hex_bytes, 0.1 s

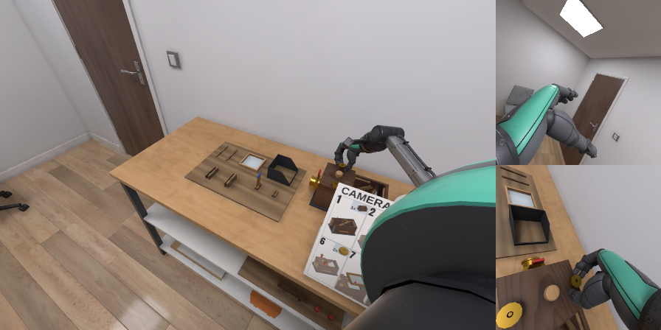R 360 523 594, 1 100 -2, -19 3 98, 28, tips 15 25 124, 24 68 125, 6 68 125, -10 40 62, -22 39 57. L -587 -14 16, 27 15 95, 84 44 -31, 96, tips 15 12 123, 21 -106 124, 4 -106 125, -13 -107 122, -28 -104 102. Base. Head -30 41. Camera 668, 0 66 75, 100 0 0

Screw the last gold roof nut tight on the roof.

8008008007FD8005F0B568008008008008008008008008008017F881280B7FE811800800800800800800000800800800800800800800800800800800800800800800800800800800800
